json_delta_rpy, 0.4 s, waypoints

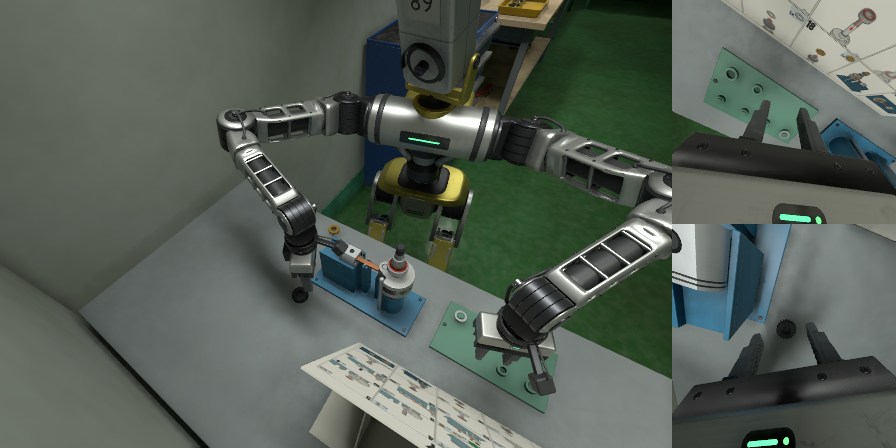R 439 -176 115, 0 1 -100, 94 34 0, 60. L 490 241 132, 0 0 -100, 16 -99 0, 39. Base. Camera 786 74 764, -60 -29 -75, -38 92 -5

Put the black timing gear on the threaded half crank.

{"right": {"position": {"x": 9.0, "y": -37.6, "z": -69.9}, "rotation": {"roll": -0.2, "pitch": -0.2, "yaw": 3.0}}, "left": {"position": {"x": 0.0, "y": -0.1, "z": 0.1}}, "base": {"forward": -0.1, "left": 0.0, "turn_left": 0.0}}
